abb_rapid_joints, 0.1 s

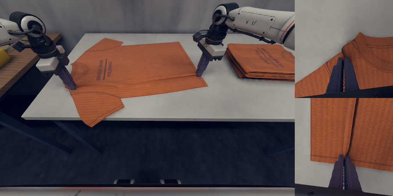R joints 98 26 -108 50 -75 83 -77, 618 -265 15, 0 0 -100, 99 15 0, 4. L joints 100 52 -104 81 -83 84 127, 526 350 15, 0 0 -100, 99 15 0, 4. Torso joints 246. Base. Head 0 52. Camera 145 0 409, 62 0 -78, 0 -100 0
T_ROB_R: MoveAbsJ [97.9,26.0,-108.5,50.3,-74.8,83.1,-76.5], vmax, fine, tool0;
T_ROB_R: g_MoveTo 3.7;
T_ROB_L: MoveAbsJ [99.5,52.2,-104.2,81.3,-83.0,84.2,126.8], vmax, fine, tool0;
T_ROB_L: g_MoveTo 3.8;
Set_torso [246.3];
Set_base [0.0,0.0,0.0];
Set_head [0.1,51.7];

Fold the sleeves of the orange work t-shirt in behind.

T_ROB_R: MoveAbsJ [97.6,25.9,-108.6,49.9,-74.8,83.1,-76.7], vmax, fine, tool0;
T_ROB_R: g_MoveTo 0.0;
T_ROB_L: MoveAbsJ [99.3,52.1,-104.3,81.1,-83.1,84.0,126.7], vmax, fine, tool0;
T_ROB_L: g_MoveTo 0.0;
Set_base [0.0,-0.2,0.0];
Set_head [0.0,51.7];
